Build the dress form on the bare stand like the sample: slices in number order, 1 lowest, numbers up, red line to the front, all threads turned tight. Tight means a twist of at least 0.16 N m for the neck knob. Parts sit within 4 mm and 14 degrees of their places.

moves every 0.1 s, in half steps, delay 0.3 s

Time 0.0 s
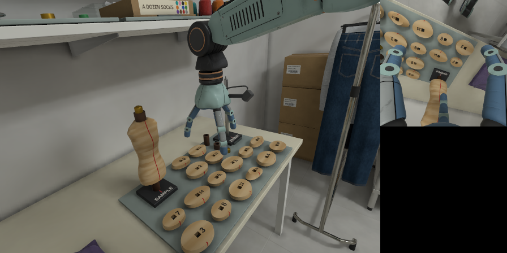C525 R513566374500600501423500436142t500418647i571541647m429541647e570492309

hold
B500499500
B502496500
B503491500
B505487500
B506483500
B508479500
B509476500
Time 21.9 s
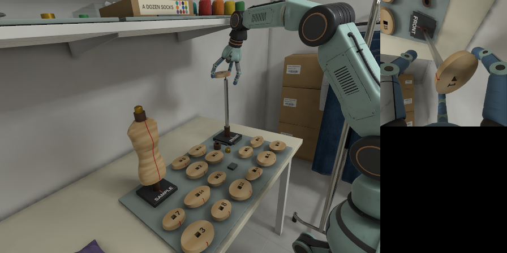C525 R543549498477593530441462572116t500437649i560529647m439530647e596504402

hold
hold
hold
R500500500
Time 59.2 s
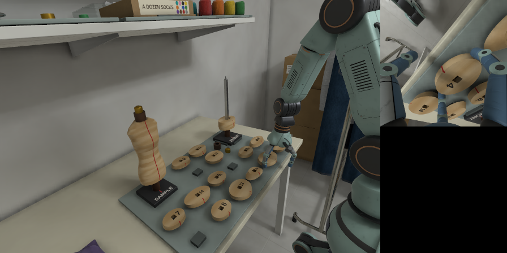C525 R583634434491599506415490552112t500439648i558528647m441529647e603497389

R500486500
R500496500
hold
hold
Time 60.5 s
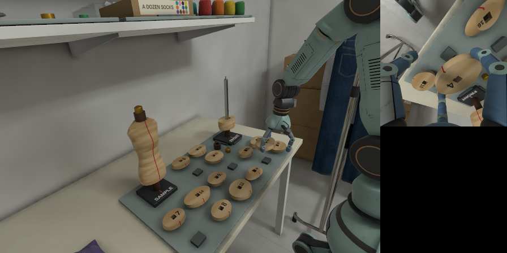C525 R579612440488599507416486552112t500439648i558528647m441529647e609492375

R467416556505500509500
R465416557503500509500
R466414559503500509500
R468416558505502509500
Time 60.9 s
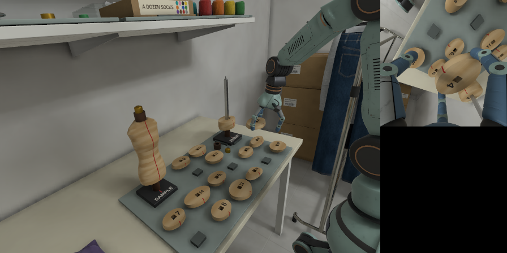C525 R572593453482598511417479552112t500439648i558528647m441529647e610491375

R467414556505502509500
R465414557505500509500
R466416559505500509500
R466418559505502509500
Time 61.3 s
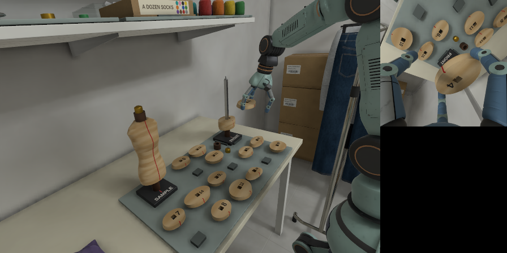C525 R565574465476596514419473552112t500439648i558528647m441529647e608493379

R465422561505502509500
R462432565505500507500
R458456572504500505500
R455480576502500506500
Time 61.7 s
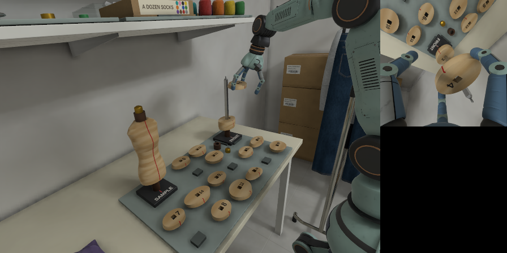C525 R557555478471594517421466552112t500439648i558528647m441529647e605496388

R458500568
R465510557
R480518533503500501500
R491524512
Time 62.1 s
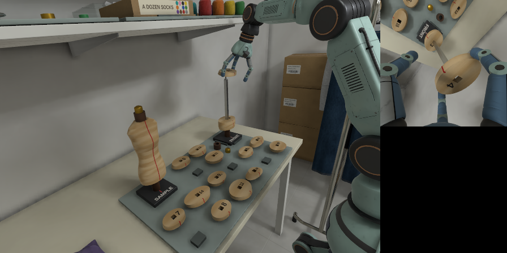C525 R548547494468593518423463551112t500439648i558528647m441529647e599505405

R498516501
R503504497t500506499i487495499m514496499
R510490492499500498500t500508499i491495498m510496498
R516482486499500496500t500499499i507504499m494504499
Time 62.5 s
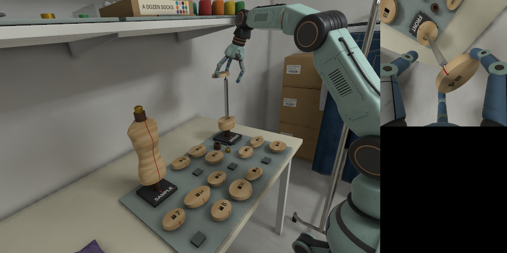C525 R544551500467593519423462551101t500439648i550527648m449527648e597508409

R519484483496500495500m490506499
R519492483496500495500
R511500490
R505500496499500498500
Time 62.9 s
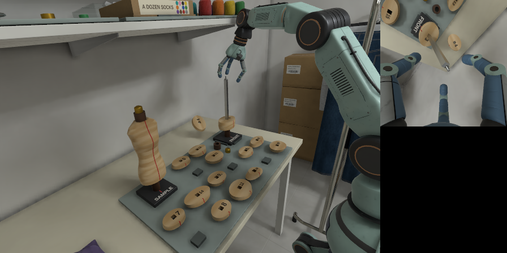C525 R546549498468593518422463551087t500444647i542524647m457525647e597507408

hold
hold
hold
hold
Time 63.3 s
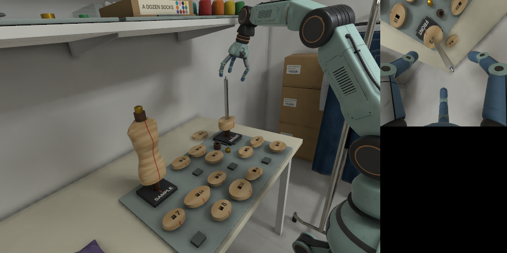C525 R549548496471594517421466552104t500440647i552529647m448530646e598506406

R493502486499510503500t500493500i507504500m494503501
R483506470498522505500t500487500i514508500m487508500
R472510444495538510500t500488500m488507500
R459516428492552513500t500490499
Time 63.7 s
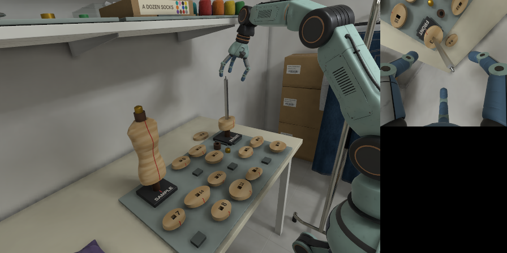C525 R549548496471594517422466553105t500439647i552530647m448530646e598505405

R449528423491562516500
R442540434493562515500t500498500
R436560463493554515500t500501500
R437572497494540513500
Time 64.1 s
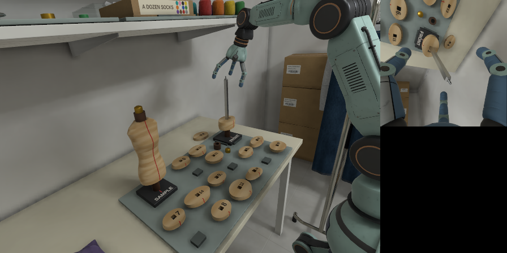C525 R541551483469592523446463576135t500424647i565537647m435538647e601498391

R440582523494526508500
R445582537498516505500
R450578543499514504500
R448580546500512506500
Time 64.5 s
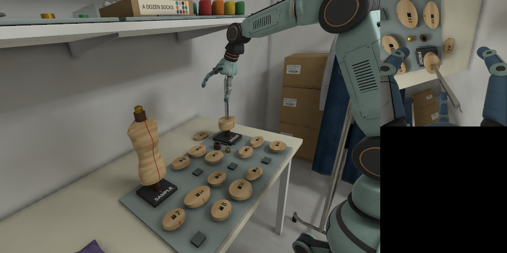C525 R529563477469590529479463590135t500424646i565537647m435538647e599497389

R448582546500512506500
R448582546498512505500
R451580547498512505500
R454580550500514506500
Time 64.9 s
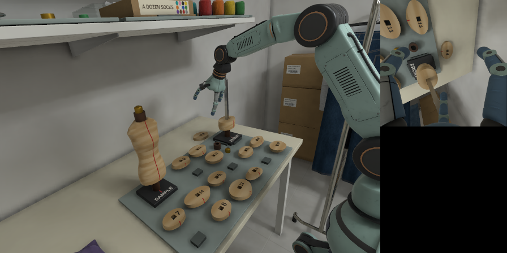C525 R516583487469590532492464593135t500425646i565537647m435538647e586508403

R459580557499518509500
R465578563499522509500
R476576568498526511500
R484572574497530514500
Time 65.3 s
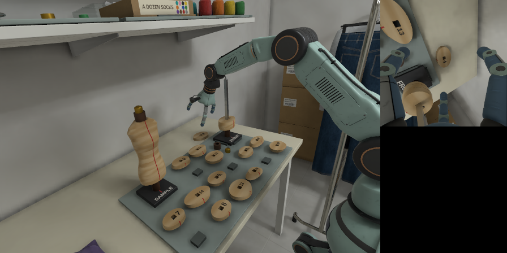C525 R506598496469589533501466594135t500425646i565537647m435538647e578519411

R492566579497534516500
R499558575497534514500
R503542556498528511500
R503526539501518508500
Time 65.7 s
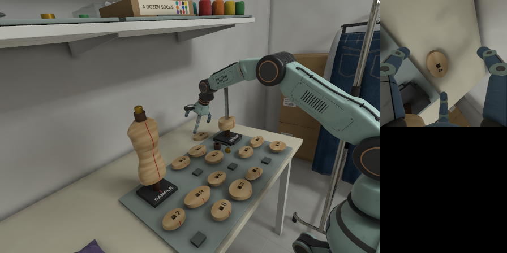C525 R500615511469588536522470593135t500425646i565537647m435538647e571537423

R502510518501508504500
hold
hold
hold
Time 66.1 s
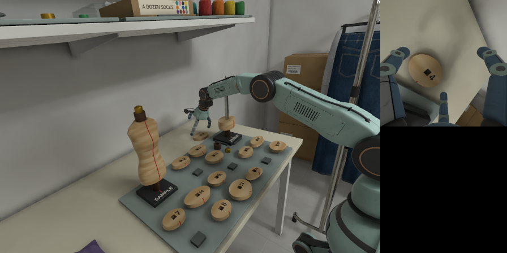C525 R500625524469586541543474587135t500425646i565537647m435538647e569552430

R502512499
R502526499
R502534499500502500500
R502534499
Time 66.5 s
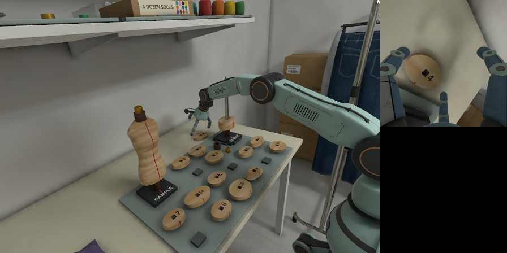C525 R500625524470586541544474586135t500425646i565537647m435538647e569553430

R499528498
R500522500t500506500i496498500m505497500
R500512500t500512500i490495500m510494500
R500506500t500511500m510494500
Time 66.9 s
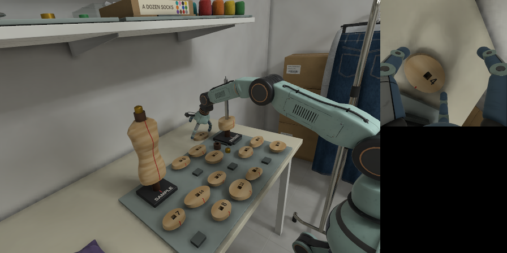C525 R501631524470586542545474586135t500425646i565537647m435538647e568555430

Rt500506500i491495499m509494500
R500504500t500497501i500500501m503497501
Rt500501502i497498502m507493502
Rt500506502i493496502m510491502
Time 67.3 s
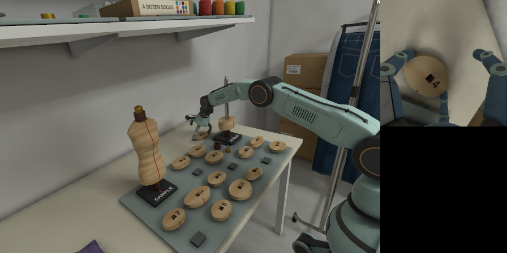C525 R501635524470586542545474586118t500433646i557533647m441535646e568556431

R500504500
R500502500t500510500i491495499m512489500
R500500500t500510500i494496499
R498496501m511488500
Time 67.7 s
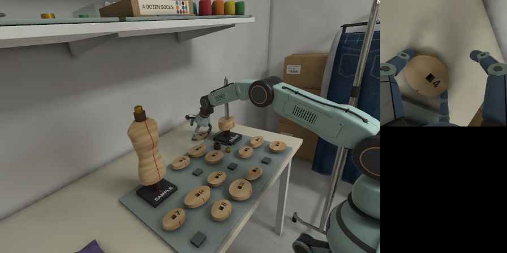C525 R501635524469586541545475586114t500432647i553530648m444535647e568556431

R498488501m509487501
R500480500
R500476500
R500476500t500508501i502501500m506488501
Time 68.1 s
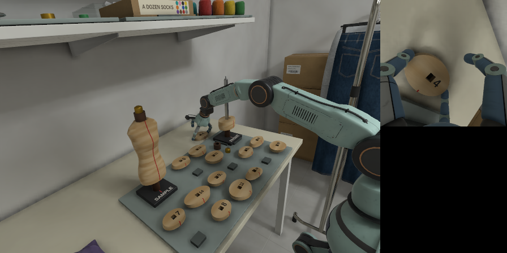C525 R501634524470586541545474586106t500432647i544525648m446535646e568556431

R500486500t501507501i504502500m505488501
Rt501506501i505503500m504490501
Rt501507501i502502500m506489501
Rt501511501i498499500m510488501
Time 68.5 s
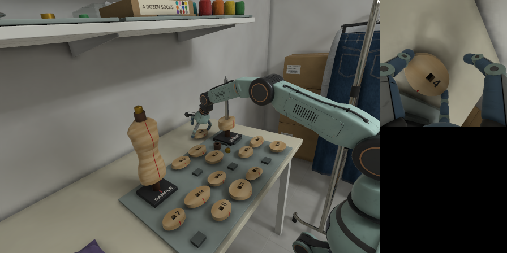C525 R500629524470586542545474586107t500432647i544525648m445534647e569554430

R499496498t501512501i496498500m511488501
R494480489t501512501
R487462477t501511501m511487501
R481446454
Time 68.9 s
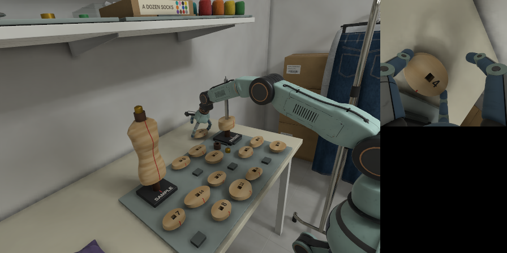C525 R501629524470586542545474586109t500432647i546527648m443533647e569553430

R482440432500498500500
R490438419
R501442415498498501500
R520452414498498501500
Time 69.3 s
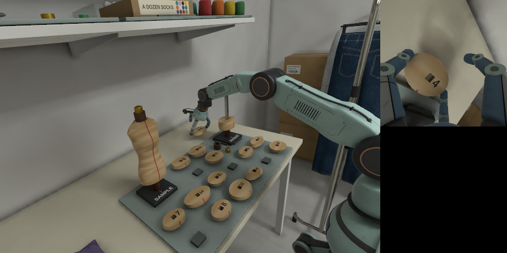C525 R497620517470586542545474586107t500432647i544525648m443533647e569541423

R542460415500496500500
R555466417
R564470418498496501500t501511501m510486501
R570476422
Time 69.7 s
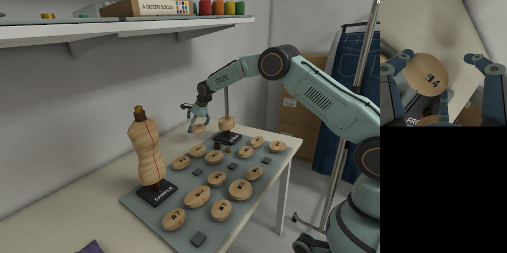C525 R499609498468585542543474586107t500432647i544525648m443533647e575521411

R574478429500498500500
R579484436500496500500
R586490444
R595496456497498499500t501510501m509487501
